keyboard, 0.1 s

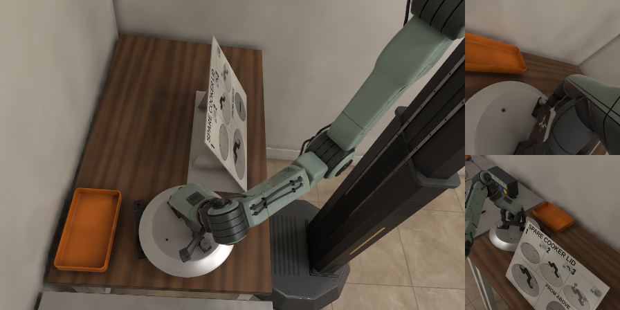R -2 872 368, 7 100 7, -62 -1 78, 49, tips 18 9 149, 18 101 150, 8 54 76, -14 52 67. Base. Camera 1862, 11 83 55, 99 -13 0

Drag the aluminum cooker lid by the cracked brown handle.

> d16 w1 q1 x15
